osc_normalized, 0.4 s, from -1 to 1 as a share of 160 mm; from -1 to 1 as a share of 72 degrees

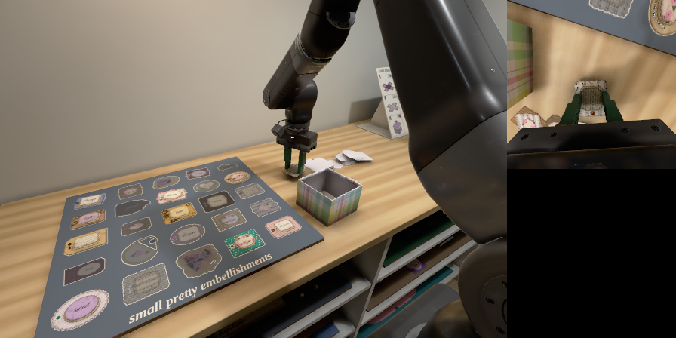R 609 -149 34, 0 0 -100, 94 35 0, 35. Base. Camera 85 276 403, 77 -41 -49, -48 -88 -1

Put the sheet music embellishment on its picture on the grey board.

[-0.004, 0.103, 0.093, 0.000, 0.002, -0.299, 0.41, 0.000, 0.000, 0.000]
